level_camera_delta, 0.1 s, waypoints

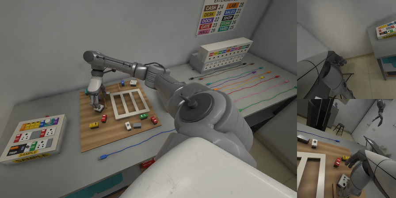R -277 550 515, 1 100 -1, -24 -1 -97, 74, tips 11 6 134, 25 97 136, 6 96 135, -11 44 71. L -621 333 -312, 0 100 0, 79 0 -61, 104, tips 9 10 133, 25 -112 135, 6 -113 135, -11 -113 131. Base. Head -52 46. Camera 643, 0 72 69, 100 0 0

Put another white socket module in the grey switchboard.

R480507499501499501501t500500500i500500500m500500500r500500500 L501500500500500500500 B500500500 E501500
